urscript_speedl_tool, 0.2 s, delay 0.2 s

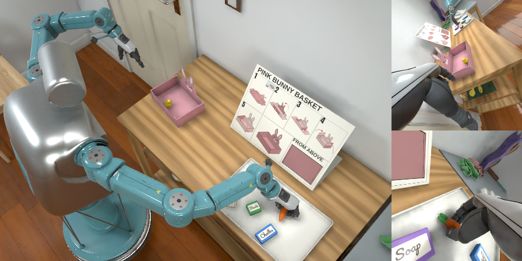R 214 1248 489, 1 100 -1, 87 -1 -50, 19, tips 16 29 125, 21 63 125, 4 63 125. L -385 1136 1160, -1 100 0, -87 -1 49, 72, tips 15 12 123, 16 -106 123, 7 -44 75. Base. Camera 1268, -7 83 56, 100 8 0

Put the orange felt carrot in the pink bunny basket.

speedl(in_tool([0.019, -0.061, -0.154, -0.02, -0.01, -0.29]), a=5) # right
rq_move(244) # right
set_thumb([0.000, 0.000, 0.000]) # right
set_index([0.000, 0.000, 0.000]) # right
set_middle([0.000, 0.000, 0.000]) # right
speedl(in_tool([0.000, 0.000, 0.000, 0.00, 0.00, 0.00]), a=5) # left
rq_move(65) # left
set_thumb([0.000, 0.000, 0.000]) # left
set_index([0.000, 0.000, 0.000]) # left
set_middle([0.000, 0.000, 0.000]) # left
set_base([0.000, 0.000, 0.00])
